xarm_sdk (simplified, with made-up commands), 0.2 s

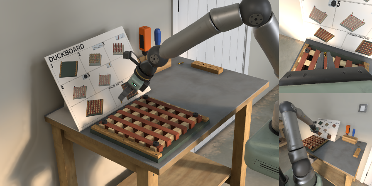R 559 356 109, 58 25 -78, 39 -92 0, 8. Base. Camera -463 1446 897, 58 -67 -46, -77 -64 -4
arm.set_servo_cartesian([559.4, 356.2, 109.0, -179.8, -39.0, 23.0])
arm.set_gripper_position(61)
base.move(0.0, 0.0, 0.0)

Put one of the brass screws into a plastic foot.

arm.set_servo_cartesian([558.3, 417.8, 109.0, -180.0, -46.0, 23.1])
arm.set_gripper_position(0)
